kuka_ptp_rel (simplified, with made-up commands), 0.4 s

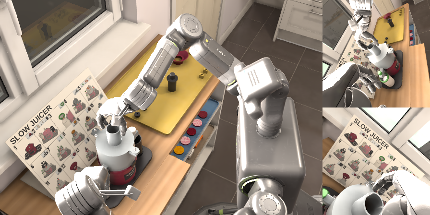R joints 132 16 -103 96 87 -89 98, 508 -27 1069, 1 1 -100, 93 -36 0, 58, tips 15 10 124, 24 83 125, 6 83 125, -10 41 60, -22 40 54. L joints 102 49 -47 82 114 -107 -31, 461 262 1153, 0 -1 -100, -20 98 -1, 32, tips 15 -23 124, 24 -70 125, 6 -70 125, -10 -40 66, -22 -39 59. Torso joints 221. Base. Camera 261 667 1957, 8 -67 -74, -99 -13 0

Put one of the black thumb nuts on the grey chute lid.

R: PTP_REL {A1 1.38, A2 10.81, A3 -1.25, A4 8.10, A5 -1.33, A6 2.44, A7 -5.14}
R: GRIP(58.5)
R: SET_ring({ring_x 0.1, ring_y 1.7, ring_z 3.1})
R: SET_little({little_x -0.7, little_y 0.2, little_z 1.0})
L: PTP_REL {A1 0.16, A2 -0.15, A3 -0.03, A4 -0.12, A5 -0.04, A6 -0.07, A7 0.07}
L: GRIP(32.0)
